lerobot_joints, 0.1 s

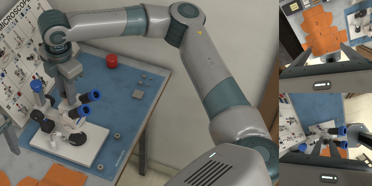R joints 95 45 -82 98 95 -100 156, 624 -272 1037, 1 0 -100, -98 21 -1, 30. L joints 98 18 -78 94 -81 104 -102, 588 32 1093, 0 0 -100, 0 -100 0, 128. Torso joints 687. Base. Camera 31 258 1969, 35 -54 -77, -84 -55 0
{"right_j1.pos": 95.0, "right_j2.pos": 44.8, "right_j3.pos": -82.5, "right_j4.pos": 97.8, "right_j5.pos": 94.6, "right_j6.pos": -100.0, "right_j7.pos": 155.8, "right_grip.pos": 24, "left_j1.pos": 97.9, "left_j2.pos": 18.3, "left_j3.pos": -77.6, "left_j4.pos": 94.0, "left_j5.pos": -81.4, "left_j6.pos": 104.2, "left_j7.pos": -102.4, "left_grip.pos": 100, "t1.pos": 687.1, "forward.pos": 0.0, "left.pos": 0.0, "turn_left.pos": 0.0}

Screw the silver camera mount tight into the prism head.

{"right_j1.pos": 95.0, "right_j2.pos": 44.6, "right_j3.pos": -82.5, "right_j4.pos": 97.6, "right_j5.pos": 94.5, "right_j6.pos": -100.0, "right_j7.pos": 155.0, "right_grip.pos": 16, "left_j1.pos": 97.8, "left_j2.pos": 18.3, "left_j3.pos": -77.6, "left_j4.pos": 94.0, "left_j5.pos": -81.4, "left_j6.pos": 104.2, "left_j7.pos": -102.4, "left_grip.pos": 100, "t1.pos": 687.1, "forward.pos": 0.1, "left.pos": 0.0, "turn_left.pos": 0.0}
